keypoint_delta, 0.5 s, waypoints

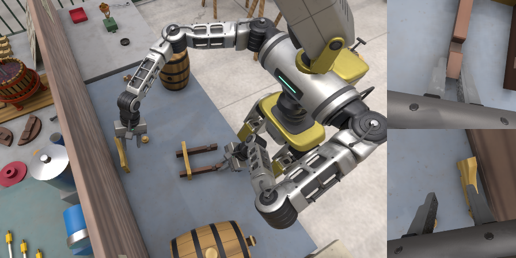R -257 791 387, -15 93 -32, -91 -26 -33, 42. L 102 906 341, -56 82 -11, -20 -1 98, 15. Base. Camera 1708, -1 86 50, 100 1 0

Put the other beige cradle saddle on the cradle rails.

R441521508482499494487489491 L500500500503500486497500515 B500500500
